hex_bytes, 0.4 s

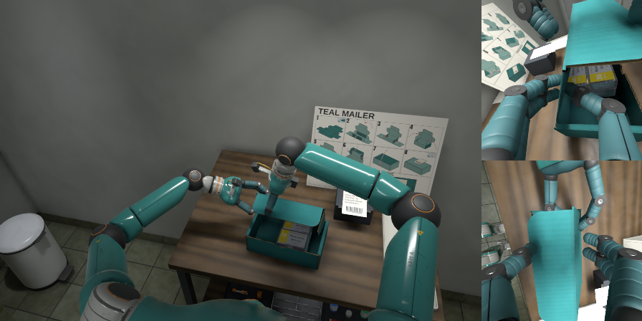R 49 786 734, -17 96 24, 36 -17 92, 64, tips 0 -44 146, 12 38 147, -12 38 146. L 33 851 788, 93 36 -9, -24 40 -89, 2, tips 0 11 142, 12 -6 143, -12 -8 144. Base. Camera 1791, -4 65 76, 100 6 0

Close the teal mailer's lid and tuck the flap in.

8259306C886D7ED82897B80083480880080080080080080081582F81B80975CA37F848008B183E80075684380074F840800800800
